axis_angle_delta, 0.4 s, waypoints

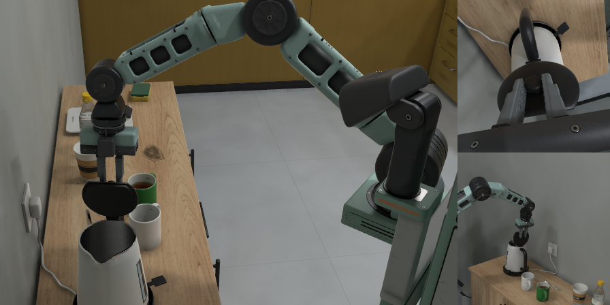R 747 172 299, -10 14 -98, -82 -57 0, 23. Camera -35 897 1045, 47 -70 -54, -82 -58 4

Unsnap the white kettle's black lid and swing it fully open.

position: 0.0 -0.1 -0.1; rotation: -0.02 0.94 -0.35 0.1; gripper: 4.4
